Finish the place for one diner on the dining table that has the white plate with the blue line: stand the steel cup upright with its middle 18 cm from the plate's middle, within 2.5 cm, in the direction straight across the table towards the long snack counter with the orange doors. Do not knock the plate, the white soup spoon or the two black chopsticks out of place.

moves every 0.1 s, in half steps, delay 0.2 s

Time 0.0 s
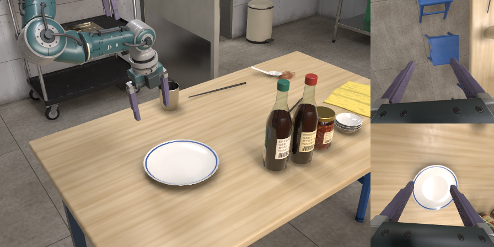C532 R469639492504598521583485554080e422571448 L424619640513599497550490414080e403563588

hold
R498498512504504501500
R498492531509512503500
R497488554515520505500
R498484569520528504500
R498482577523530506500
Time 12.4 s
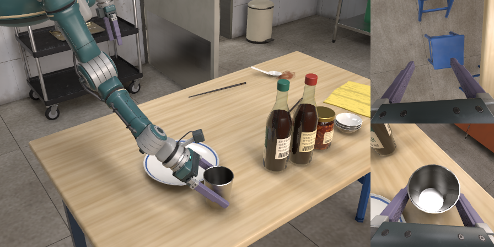C532 R517675449575565492489500401080e441604487 L424644640514599497550490414080e403588588

Re537480510
Re536480506
R496498501e531480508
R478482503e516486528
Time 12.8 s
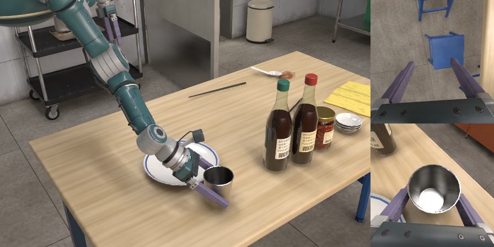C532 R517675449575565492489500401080e448600489 L424644640514599497550490414080e403588588

R458464505e498492550
R437444506
R424428506
R422420508
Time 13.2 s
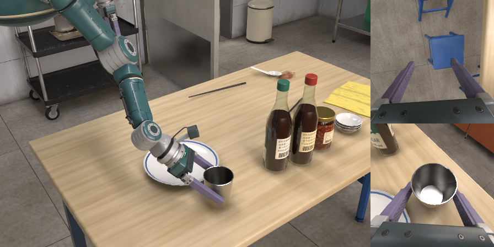C532 R511670449575565492489500401080e449598498 L424644640513599497550490414080e403588588

R426418507
R441426506
R458444505e498490520
R480468504
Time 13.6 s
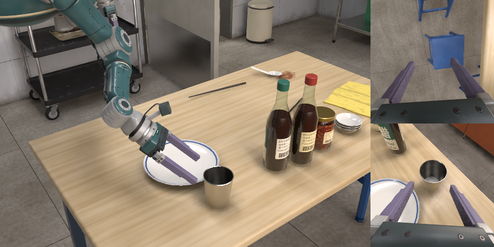C532 R494653451575566492489500401080e445596509 L424644640513599497550490414080e403588588

R496488501500500500500
hold
hold
hold
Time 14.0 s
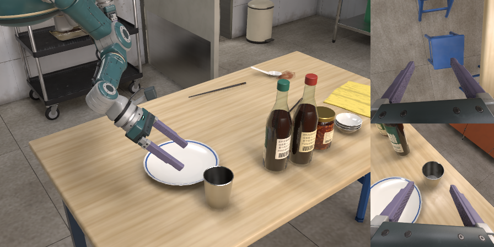C532 R490647452575566492489500401080e445595511 L424644640513599497550490414080e403588588

hold
hold
hold
hold
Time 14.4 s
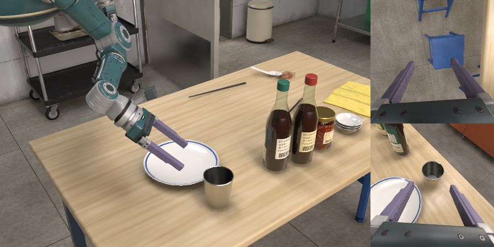C532 R490647452575566492489500401080e445595511 L424644640513599497550490414080e403588588

hold
hold
hold
